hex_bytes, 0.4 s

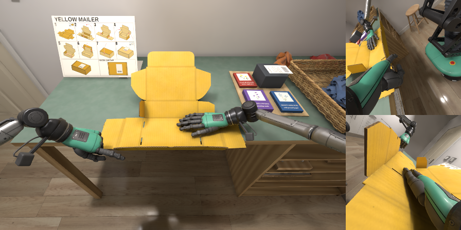R 114 547 387, -39 92 2, -92 -39 2, 30, tips 56 104 74, 27 143 97, 4 154 101, -18 145 97, -40 123 85. L -267 496 253, -10 100 -1, -99 -10 -8, 0, tips 30 -83 87, 27 -143 96, 5 -40 64, -10 -38 59, -21 -38 55. Base. Head 0 41. Camera 1317, 0 73 68, 100 0 0

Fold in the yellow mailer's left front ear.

800800800800800800D8D8008008008008008008008008008008008007F980D7F45927806FD8217ED877FFF8008008007F080D813800800800800800800800800800800800800800800
